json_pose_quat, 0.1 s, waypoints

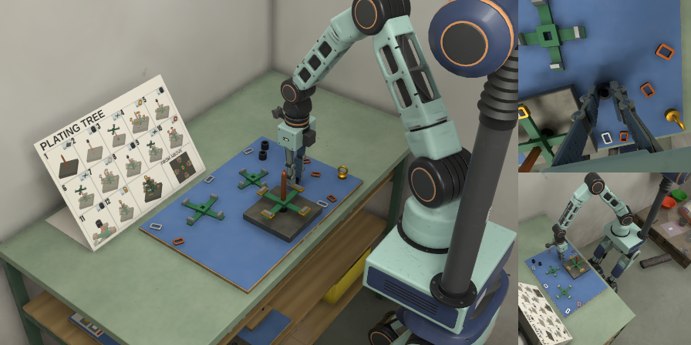R 475 -125 41, 0 0 -100, 0 -100 0, 21. Base. Camera -315 1052 1156, 48 -62 -61, -79 -61 0
{"arm": {"position": [0.475, -0.125, 0.041], "rotation": [0.000, -1.000, 0.002, 0.000], "gripper": 0.021}, "base": [0.000, 0.000, 0.000]}

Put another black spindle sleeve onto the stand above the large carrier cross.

{"arm": {"position": [0.475, -0.125, 0.051], "rotation": [-0.001, -1.000, 0.000, 0.003], "gripper": 0.016}, "base": [0.000, 0.001, 0.000]}
